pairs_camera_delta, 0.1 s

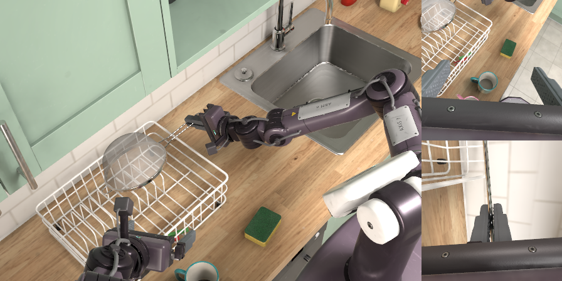R -55 -54 1513, -75 -16 65, -35 -73 -59, 5. L -94 167 1004, 29 -14 95, 96 11 -27, 110. Camera 1301, -5 -64 -76

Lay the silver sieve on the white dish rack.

R: position x=+0 y=+2 z=+2 rotation rx=-0.3 ry=-0.3 rz=+0.2 grip=-5 | L: position x=+0 y=+0 z=+0 rotation rx=+0.1 ry=+0.0 rz=+0.0
